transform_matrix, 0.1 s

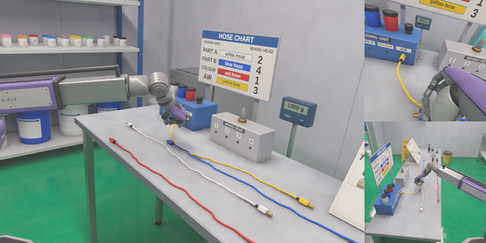R 784 -62 74, -13 38 -92, 99 7 -11, 0, tips 18 42 103, 20 54 102, 7 32 70, -8 29 64, -18 31 57. Base. Camera 455 -1111 479, 32 89 -33, 95 -31 6
matrix: -0.025 0.992 -0.128 0.784 0.922 0.072 0.380 -0.062 0.385 -0.108 -0.916 0.074; gripper: 0.000; thumb: 0.018 0.042 0.103; index: 0.020 0.054 0.102; middle: 0.007 0.032 0.070; ring: -0.008 0.029 0.064; little: -0.018 0.031 0.057
base: 0.000 0.000 0.000

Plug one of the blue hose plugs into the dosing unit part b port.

matrix: -0.105 0.981 -0.161 0.787 0.913 0.159 0.375 -0.074 0.393 -0.108 -0.913 0.064; gripper: 0.004; thumb: 0.018 0.030 0.104; index: 0.018 0.067 0.105; middle: 0.006 0.036 0.082; ring: -0.009 0.030 0.072; little: -0.018 0.031 0.068
